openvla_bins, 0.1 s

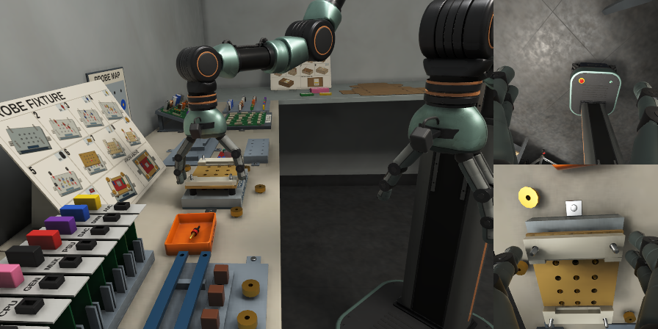R -81 23 747, 6 94 33, -99 3 10, 117, tips 0 -70 145, 12 65 147, -12 65 147. L 261 61 474, 5 94 35, -61 -25 75, 126, tips 0 75 145, 12 -74 147, -12 -74 147. Base. Camera 348, -5 -94 -35

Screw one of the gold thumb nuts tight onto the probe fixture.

128 127 128 128 128 128 247 128 128 128 128 128 128 128 128 128 128 128 128 128 128 128 255 128 128 128 128 128 128 128 128 128 128 128 128
